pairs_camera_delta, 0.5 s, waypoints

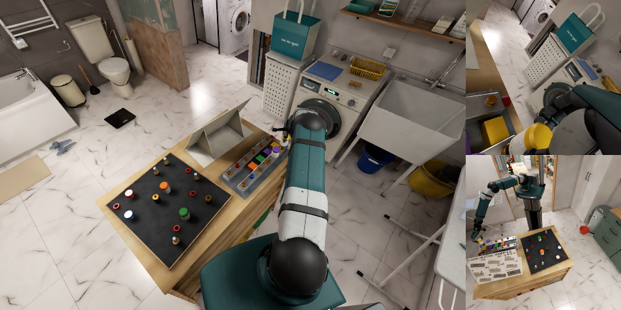R 291 -99 1168, 0 62 79, 24 -76 60, 33, tips 15 22 124, 24 70 125, 6 71 125. Base. Head -18 52. Camera 1001, 0 -62 -79

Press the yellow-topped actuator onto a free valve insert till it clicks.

position x=-3 y=+2 z=+7 rotation rx=+0.1 ry=+0.1 rz=+0.0 grip=-15 thumb thumb_x=+2 thumb_y=+38 thumb_z=-15 index index_x=-3 index_y=-19 index_z=-6 middle middle_x=+0 middle_y=-19 middle_z=-7 | base forward=+0 left=+0 turn_left=+0.0
